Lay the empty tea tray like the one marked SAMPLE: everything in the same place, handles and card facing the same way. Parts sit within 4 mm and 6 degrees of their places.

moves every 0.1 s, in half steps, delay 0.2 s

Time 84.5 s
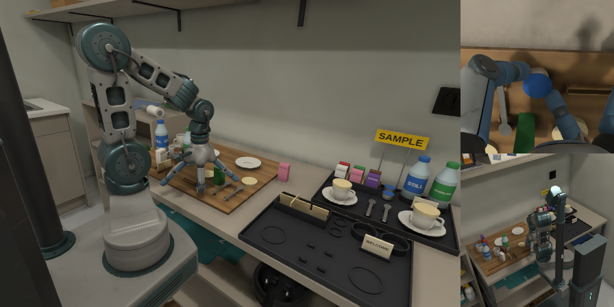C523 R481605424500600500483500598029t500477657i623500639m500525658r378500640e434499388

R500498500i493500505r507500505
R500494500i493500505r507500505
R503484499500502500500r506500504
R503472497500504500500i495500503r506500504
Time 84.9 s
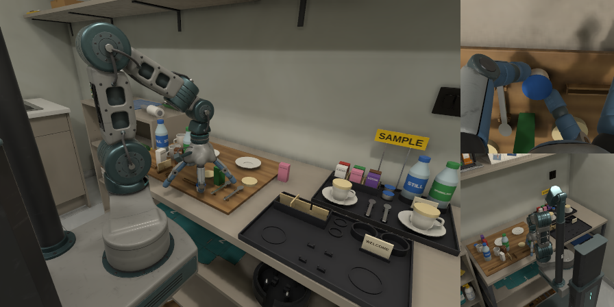C523 R481604424500600500483500598028t500477657i614500646m500524657r387500646e434499388

R510462488500512500500i496500503
R519458481500520500500
R533460469500528500500
R547462458500534500500
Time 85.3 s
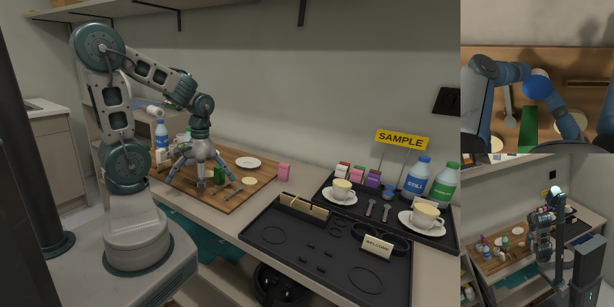C523 R482598422500600500489500599028t500477658i608500650m500524657r393500651e430499385

R556468450500536500500
R561474448500536500500
R567480448500536500500
R571484449498538499500
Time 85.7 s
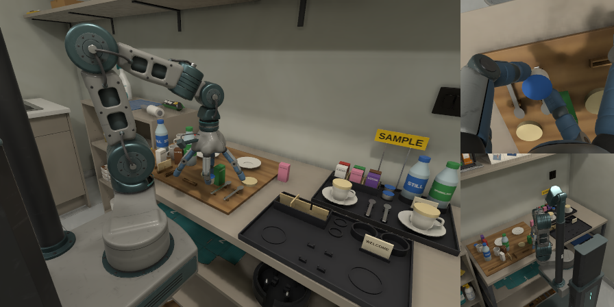C523 R492590413500600500513500599028t500477658i608500651m500524657r393500651e431499387

R576488451498538499500
R580490452500538500500
R582492453500536500500
R586494454500536500500
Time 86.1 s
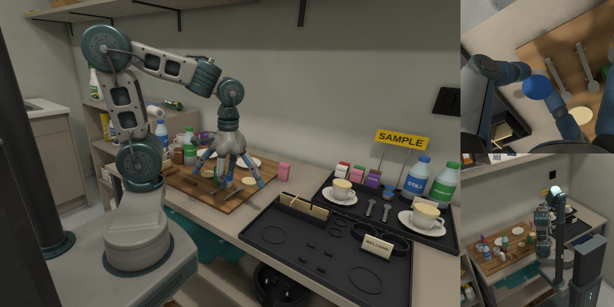C523 R508587403500600500540500592028t500477658i608500651m500524657r393500651e442499392

R589498457498536499500
R593500458498538499500
R596502461501538498500
R598504462501536498500
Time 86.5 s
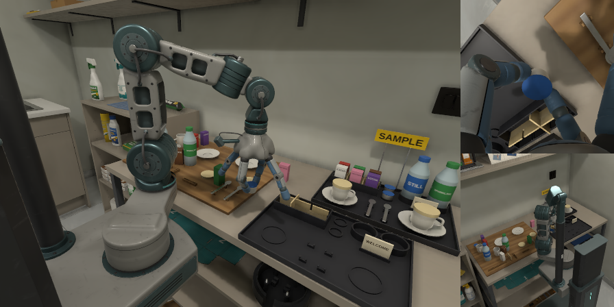C523 R526586393499600500563501578028t500477658i607500651m500524657r393500651e460499393

R599508464501536498500
R601512467501536498500
R602514469501536498500e597528485
R603518472499536497500
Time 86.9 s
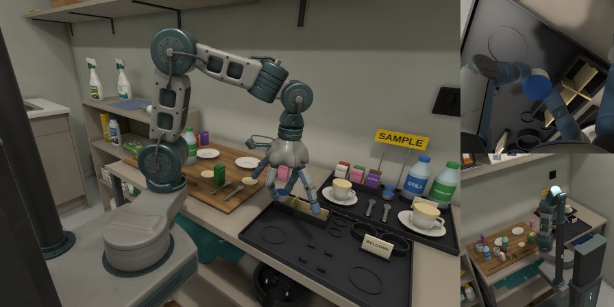C523 R547587385499600500582500557028t500477658i607500651m500524657r393500651e482501390

R600524477499536497500
R595528480501536498500
R579532483501532498500
R560534490501526498500
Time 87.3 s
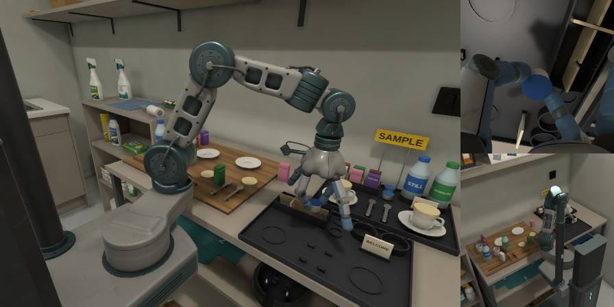C523 R569592379499600500594501533028t500477658i607500651m500524657r393500651e502508387

R537532495501518498500
R520528498501512498500
R506516500501506498500
R500506500
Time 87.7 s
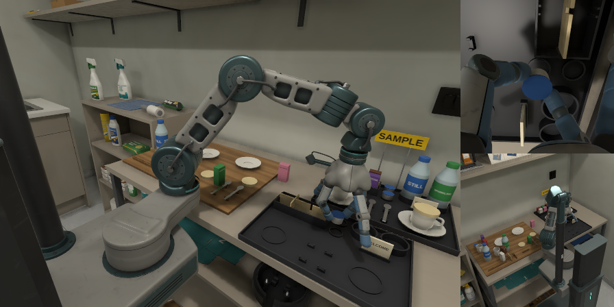C523 R580599377499600500599501516028t500477658i607500651m500524657r393500651e512513385

hold
hold
R499506502500500500500
R499514502499500502500
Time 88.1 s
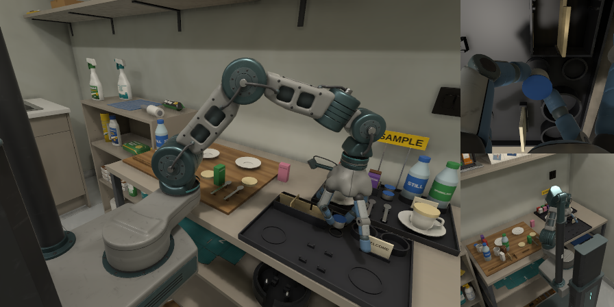C523 R580600377500600500599500515028t500477658i607500651m500524657r393500651e512513385

R498520499
R498522499501500503500
R498522499
R500522500
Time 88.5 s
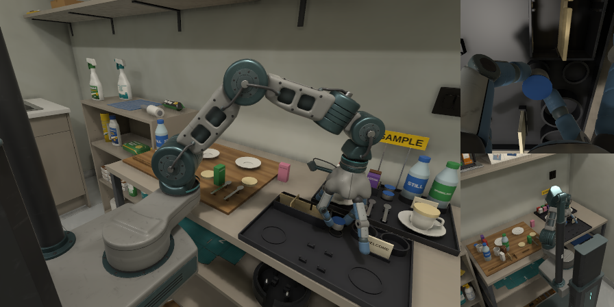C523 R580603377499600500599501515028t500477658i607500651m500524657r393500651e514514385

R500514500
hold
hold
Rt500503499m500496499
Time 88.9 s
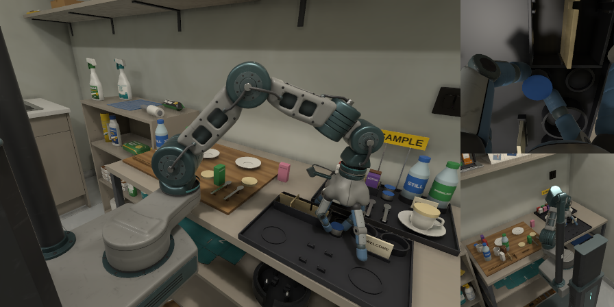C523 R580607377498600501599502514028t500477657i608500651m500524657r393500651e515515384

Rt500501500m500499500
Rt500499500m500501500
Rt500497500m500503500
Rt500495500m500505500
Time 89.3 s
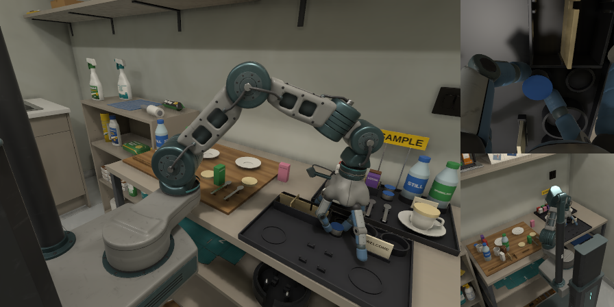C523 R580607377498600501599502514029t500477658i608500651m500525658r393500651e515515384

Rt500493500i508500495m500505500r492500495
Rt500495500i512500491m500503500r488500491
Rt500498500i511500491r487500490
R500498500i508500494r490500492
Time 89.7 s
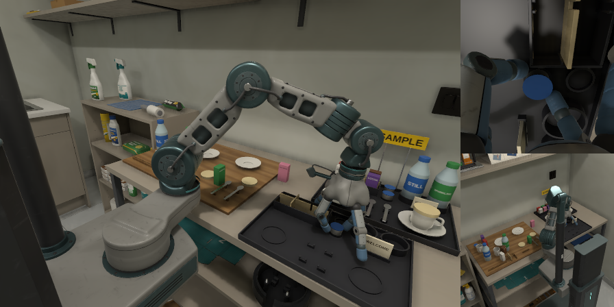C523 R580607377498600501599502514040t500471658i612500648m500530658r389500649e514515384

R500484500i506500495r494500495
R497468501r496500497
R487458502500496500500i503500497
R469454505500490500500
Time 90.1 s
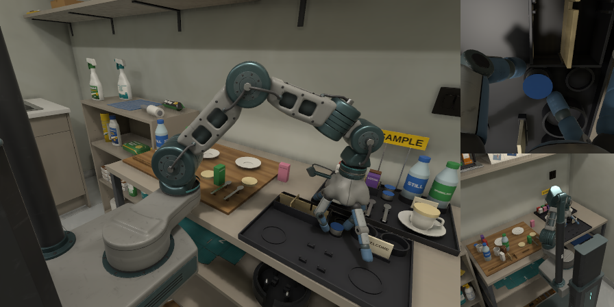C523 R580605377498600501599501514042t500470658i622500640m500531658r378500639e513514384

R442456511500486500500
R417460516500484500500
R402466519500484500500
R394470523500484500500
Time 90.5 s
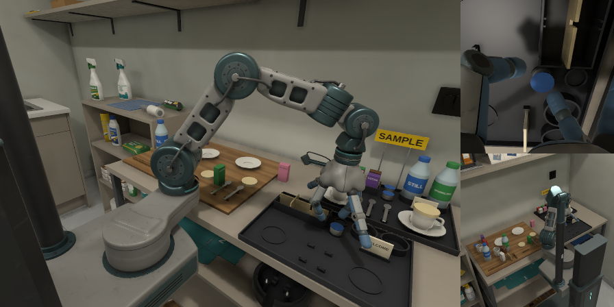C523 R571595379499600501598501522042t500470658i624500638m500531658r376500638e501507387

R391474526497484501500
R390476530497484501500
R390480535499484502500
R392482535499484502500
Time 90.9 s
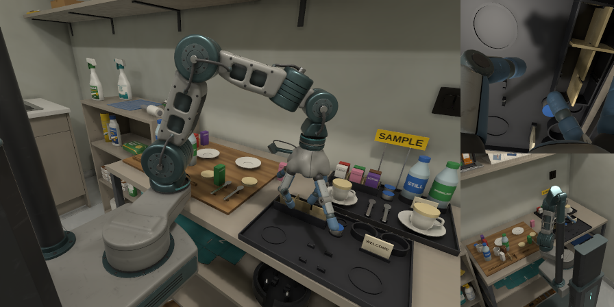C523 R549589384500600500594500534042t500470658i624500638m500531658r376500638e478501391

R393482540499484502500
R394484544499484502500
R395486546499484502500
R396488549499484502500
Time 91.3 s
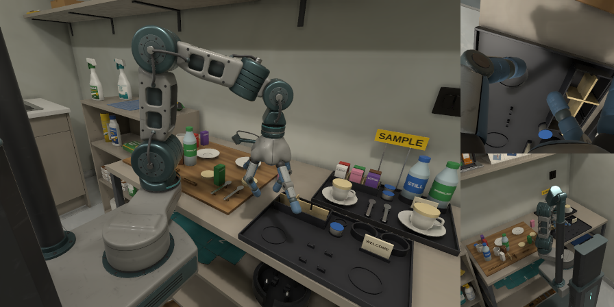C523 R526585392500600500589500545042t500470658i624500638m500531658r376500638e454499393

R397488553499484502500
R400490557499484502500
R402490559499484502500
R405490562499484502500
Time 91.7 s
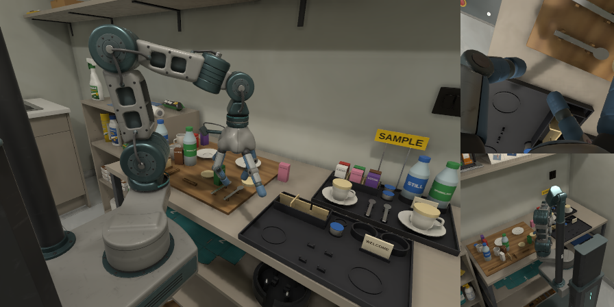C523 R504583403500600499584500555042t500470658i624500638m500531658r376500638e433500389

R407492567501482503500e453498458
R409494570501482503500e468496461
R410494572502484501500
R413494575502484501500
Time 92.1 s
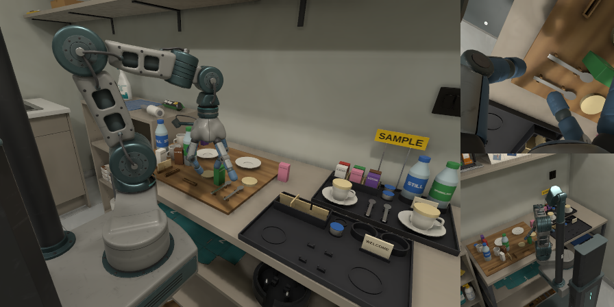C523 R484581416500600499576501565042t500470658i624500638m500531658r376500638e422500380

R418496579502484501500
R420498582501482503500
R421500584501482503500
R424500587502484501500
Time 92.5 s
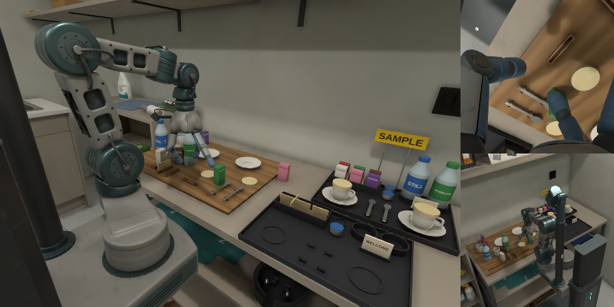C523 R465580432501600499568500573042t500470658i624500638m500531658r376500638e423499377

R427502590502484501500
R431504593502482501500
R434506595504482501500
R437508593503482503500
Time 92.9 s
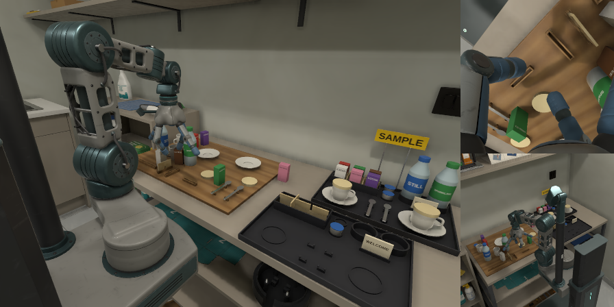C523 R449580450501600498558501581042t500470658i624500638m500531658r376500638e427499386

R446512586501482503500
R458518573502484501500
R470520554504488501500e494514546
R483520534504490501500
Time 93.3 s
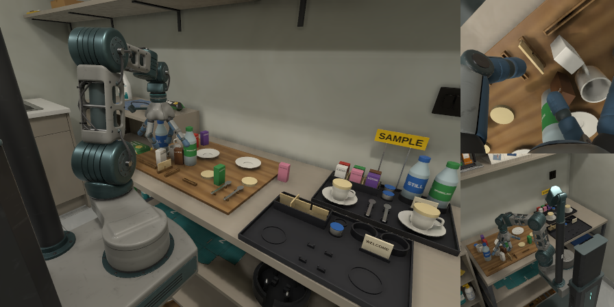C523 R436582468501600499547501588042t500470658i624500638m500531658r376500638e428501401

R493514517
hold
hold
hold
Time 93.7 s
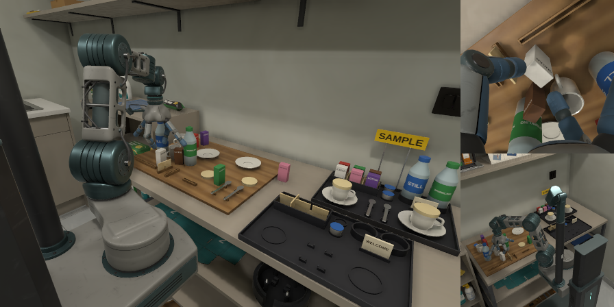C523 R433586474500600500542500591042t500470658i624500638m500531658r376500638e427502405

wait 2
R502500501
hold
R502498501
R503498499
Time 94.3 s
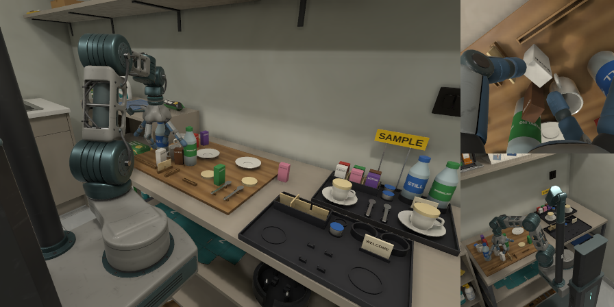C523 R433586474500600500542500591042t500470658i624500638m500531658r376500638e427502405

hold
R500502500t500496500m500504500
R500508500500502500500
R502516501500504500500
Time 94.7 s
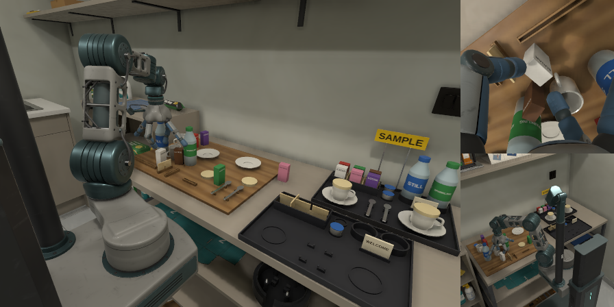C523 R433585474500600500542500591042t500470658i624500638m500531658r376500638e427502405

R502522501
R500526500
R500524500
R500518500
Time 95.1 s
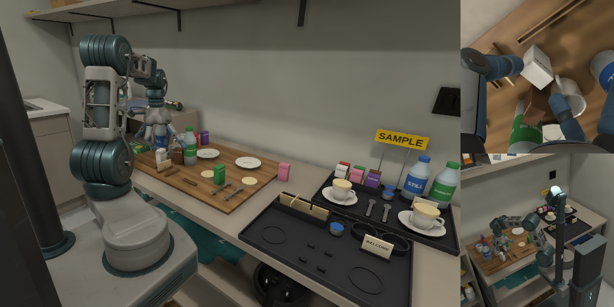C523 R433589475500600500544500590049t500466658i624500638m500534658r376500638e427503406

R500510500
hold
hold
hold
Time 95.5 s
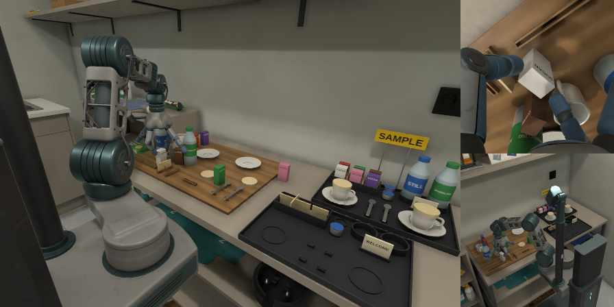C523 R433592475500600500544500590050t500466658i624500638m500534658r376500638e427503407

hold
Rt500506500m500494500
hold
Rt500506500m500494500
Rt500506500m500494500
Rt500506500m500494500
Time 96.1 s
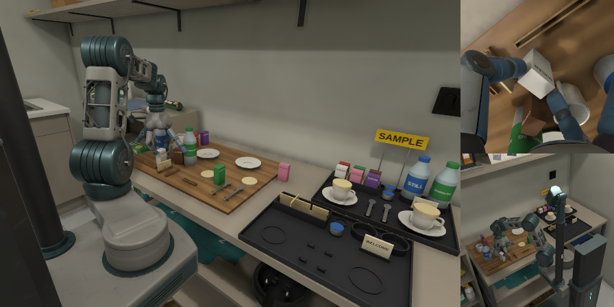C523 R433592475500600500544500590038t500472658i624500638m500529658r376500638e427503406

Rt500502499m500498499
Rt500504498i499500501m500493497r501500501
Ri496500504m500492496r505500504
R502498501t500505498i494500506m500491497r506500506
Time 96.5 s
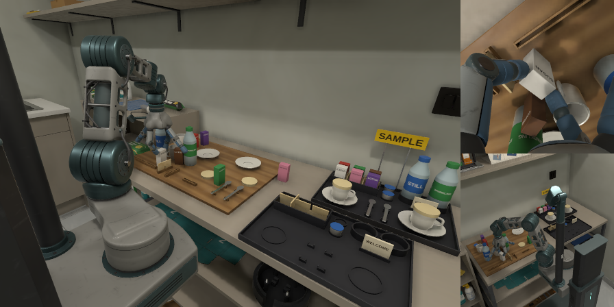C523 R433592475500600500544500590034t500474658i624500638m500528658r376500638e427503406

R503486499i493500506r507500506
R500470500m500492497r507500505
R500450500
R501438498
